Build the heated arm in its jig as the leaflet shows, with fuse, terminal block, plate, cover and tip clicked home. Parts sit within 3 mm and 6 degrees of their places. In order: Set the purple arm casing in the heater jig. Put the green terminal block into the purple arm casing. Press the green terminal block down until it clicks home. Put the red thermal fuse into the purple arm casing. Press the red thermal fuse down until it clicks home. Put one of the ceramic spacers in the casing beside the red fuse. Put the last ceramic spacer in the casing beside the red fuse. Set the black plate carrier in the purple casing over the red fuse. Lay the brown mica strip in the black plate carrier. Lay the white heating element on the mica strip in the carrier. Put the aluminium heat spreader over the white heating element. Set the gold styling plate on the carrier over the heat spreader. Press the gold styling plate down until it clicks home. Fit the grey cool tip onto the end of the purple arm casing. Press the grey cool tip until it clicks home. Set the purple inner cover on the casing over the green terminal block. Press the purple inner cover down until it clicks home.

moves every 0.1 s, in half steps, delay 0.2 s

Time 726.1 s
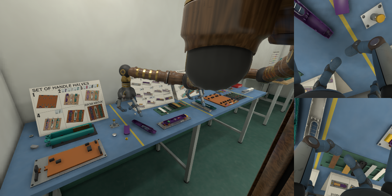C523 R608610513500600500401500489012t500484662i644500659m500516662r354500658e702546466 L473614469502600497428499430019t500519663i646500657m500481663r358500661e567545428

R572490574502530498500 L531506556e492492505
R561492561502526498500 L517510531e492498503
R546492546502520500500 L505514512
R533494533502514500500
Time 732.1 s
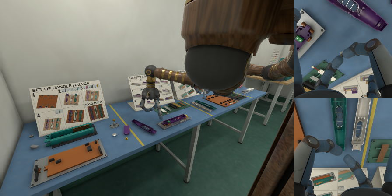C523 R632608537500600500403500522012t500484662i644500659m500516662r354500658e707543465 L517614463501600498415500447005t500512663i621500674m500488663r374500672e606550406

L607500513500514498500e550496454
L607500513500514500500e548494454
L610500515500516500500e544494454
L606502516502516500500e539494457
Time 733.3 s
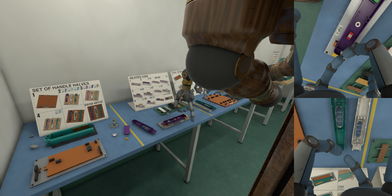C523 R632608537500600500403500522012t500484662i644500659m500516662r354500658e707542465 L572620470500600500404500471005t500512663i621500674m500488663r374500672e628551382

hold
hold
L498506496
L498516498
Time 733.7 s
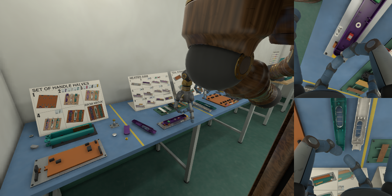C523 R632608537500600500403500522012t500484662i644500659m500516662r354500658e707542465 L572621470500600500404500470005t500513663i621500674m500488663r374500672e628551382

L498526498
L498528498
L500522498
L500512498
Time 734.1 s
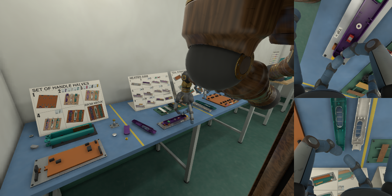C523 R632608537500600500403500522012t500484662i644500659m500516662r354500658e707542465 L572625470500600500404500471005t500513663i621500674m500488663r374500672e627554381

L500508496
L498506496
L498504498
L500500498e499494508
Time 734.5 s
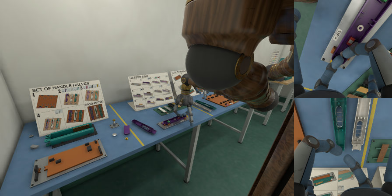C523 R632608537500600500403500522012t500484662i644500659m500516662r354500658e707542465 L572629470500600500404500471005t500513663i621500674m500488663r374500672e626555381

Lt500496497m500505497
hold
hold
hold
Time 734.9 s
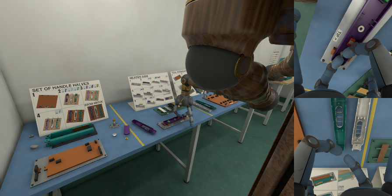C523 R632608537500600500403500522012t500484662i644500659m500516662r354500658e707542465 L572629470500600500404500470005t500513663i621500674m500488663r374500672e626554381

hold
Lt500498498m500503498
Lt500501500m500501500
Lm500499500
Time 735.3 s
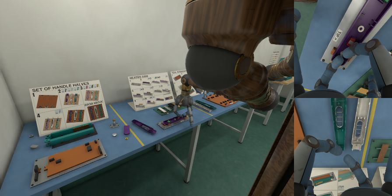C523 R632608537500600500403500522012t500484662i644500659m500516662r354500658e707542465 L572629470500600500404500470005t500512663i621500674m500488663r374500672e627554381

Lt500502500m500498500
Lt500503500i502500499m500496500r499500499
Li505500498r496500498
hold
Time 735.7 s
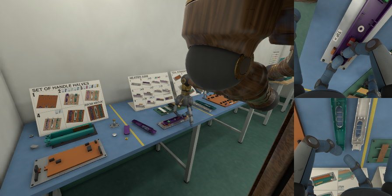C523 R632608537500600500403500522012t500484662i644500659m500516662r354500658e707542465 L572629470500600500404500470008t500514663i621500674m500487663r374500672e627554381

hold
L498496498
L498490498
L500478498i506500496r495500496
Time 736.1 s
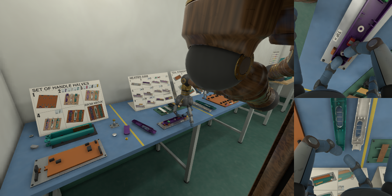C523 R632608537500600500403500522012t500484662i644500659m500516662r354500658e707542465 L572629470500600500404500471012t500516663i626500672m500484663r370500670e626554381

L500466496i513500491r490500492
L500458496i515500489r488500491
L500454498i512500491r490500492
L500458498i508500494r493500494e503476512
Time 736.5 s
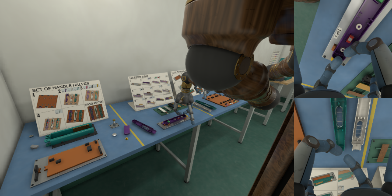C523 R632608537500600500403500522012t500484662i644500659m500516662r354500658e707542465 L572622470500600500404500470012t500516663i637500665m500484663r361500664e627552382

L498472498i505500496
L498484498i503500498
hold
Li501500499
